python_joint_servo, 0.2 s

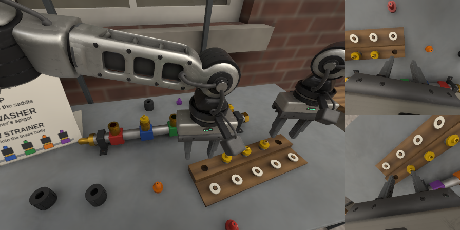R joints 97 74 -95 111 -88 91 -134, 394 -345 926, 0 0 -100, 16 99 0, 45. L joints 105 -1 -100 95 -76 79 -87, 340 -88 935, 1 0 -100, 2 100 0, 45. Torso joints 364. Base. Camera 124 -6 1246, 76 -6 -65, -8 -100 0
right.servo_j([1.698, 1.289, -1.661, 1.936, -1.528, 1.584, -2.335])
right.gripper.move(0.045)
left.servo_j([1.837, -0.022, -1.737, 1.659, -1.321, 1.385, -1.523])
left.gripper.move(0.045)
torso.move(0.364)
base.move(0.000, 0.000, 0.000)

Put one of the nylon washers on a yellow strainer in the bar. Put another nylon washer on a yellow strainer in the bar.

right.servo_j([1.668, 1.401, -1.667, 1.954, -1.561, 1.559, -2.438])
left.servo_j([1.814, -0.130, -1.744, 1.658, -1.348, 1.347, -1.423])
